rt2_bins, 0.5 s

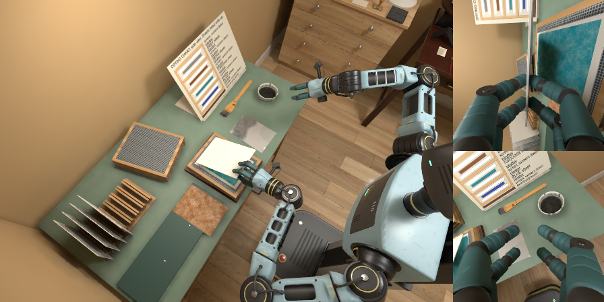R 503 -300 1051, 67 -5 -74, -38 -88 -28, 24, tips 18 -20 131, 19 20 131, -19 20 131, -19 -20 131. L 529 83 971, 94 -7 -34, -34 0 -94, 0, tips 18 6 130, 19 -7 131, -19 -8 130, -19 5 130. Base. Camera 391 439 1853, 22 -40 -89, -83 -55 4

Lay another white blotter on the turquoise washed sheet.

0 128 128 128 128 128 128 200 128 128 128 128 128 128 128 128 128 128 128 128 126 129 92 128 151 125 254 128 128 128 128 128 128 128 128 128 128 128 128 128 128 128
